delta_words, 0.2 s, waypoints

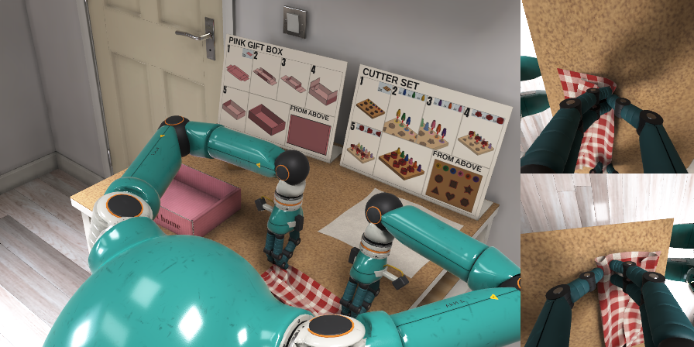R 201 876 870, -15 98 -16, -67 -22 -71, 8, tips 0 -14 146, 12 11 147, -12 11 147. L 49 856 1010, -7 100 -7, 68 10 72, 0, tips 0 8 146, 12 -2 147, -12 0 146. Base. Camera 897, 0 53 85, 100 0 0

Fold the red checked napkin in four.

R left 2 down 3 near 3 tipaway 0 close 8t500506500i500494500m500494500 Lt500473483i500522487m500520488 B500500500
